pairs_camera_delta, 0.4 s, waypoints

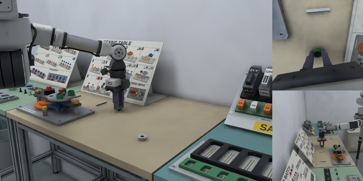R -71 62 1109, 2 96 26, 51 -23 83, 26. Base. Camera 368, -2 -97 -26

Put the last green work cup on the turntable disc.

position x=-29 y=-32 z=-20 grip=-9 | base forward=+0 left=+0 turn_left=+0.0
